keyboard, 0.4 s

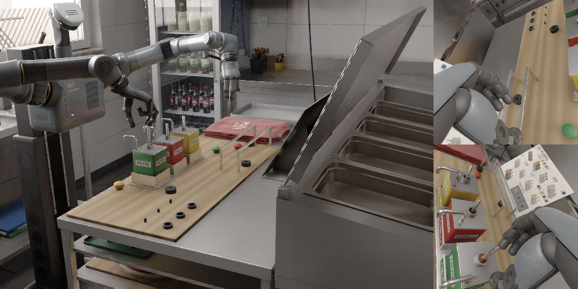R -257 416 1543, 2 100 0, 92 -2 40, 35, tips 17 21 124, 26 71 124, 6 73 125, -13 40 66. L 36 407 1869, -1 100 0, -16 0 99, 36, tips 17 -21 124, 26 -73 124, 6 -73 124, -13 -40 67. Base. Camera 649, -1 31 95, 100 2 0

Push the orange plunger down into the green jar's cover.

R> f18 s1
